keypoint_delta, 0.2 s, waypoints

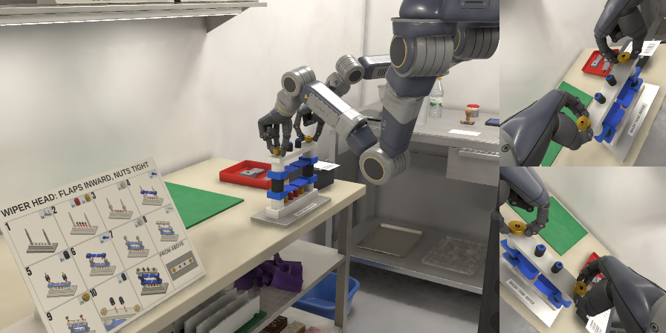R 180 418 1767, 0 100 -1, -92 0 38, 22, tips 14 27 124, 24 65 125, 6 64 125, -10 41 57, -21 41 52. L 81 420 1619, -1 100 -1, 48 0 -87, 22, tips 16 -26 124, 23 -62 125, 6 -64 125, -10 -40 59, -21 -40 53. Base. Camera 1509, 0 28 96, 100 0 0

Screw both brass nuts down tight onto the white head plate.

R500500498468500490528500511t503512497i499494498m500494497r500500499l500500500 L497499497471499513530499492t498488497i499506497m500506497r500499498l500499499 B500500500
